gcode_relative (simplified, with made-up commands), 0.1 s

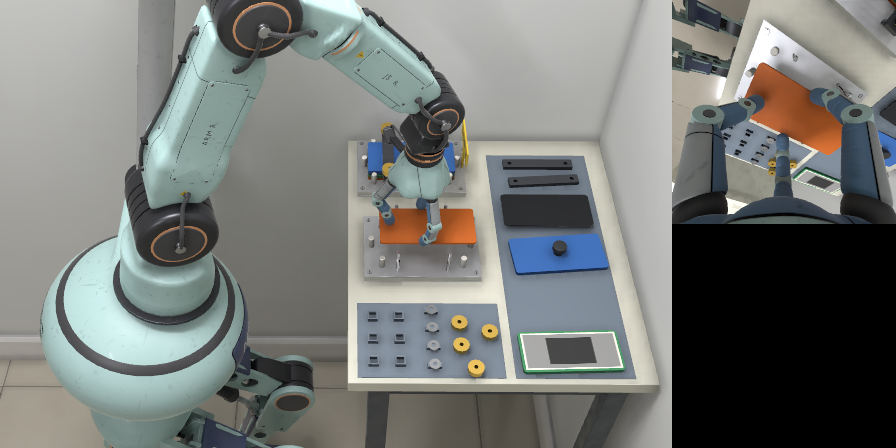R 323 107 89, -6 0 -100, 100 -1 -6, 64, tips 0 -34 146, 38 20 150, -38 20 150. Base. Camera 194 -843 1209, 0 64 -77, 100 -1 -1

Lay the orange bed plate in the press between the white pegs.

G91 G1 X-1.4 Y0.6 Z-8.0 A0.0 B0.0 C0.0 S49.0
